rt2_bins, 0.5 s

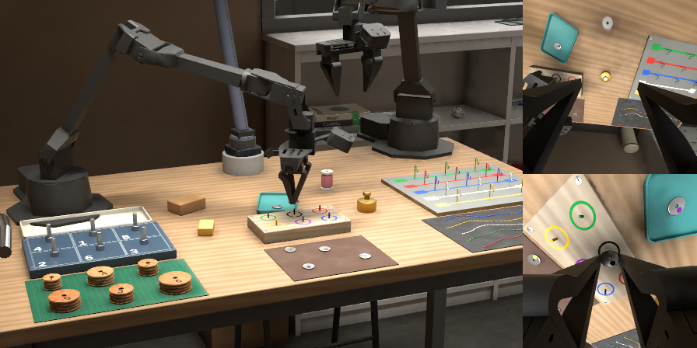R 392 -92 62, 0 0 -100, -76 65 0, 22. L 317 92 245, 2 3 -100, 5 100 3, 66. Camera 1783 -941 611, -84 46 -29, 49 87 -1

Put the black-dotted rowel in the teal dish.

0 69 148 139 128 127 163 214 128 128 128 128 128 128 0
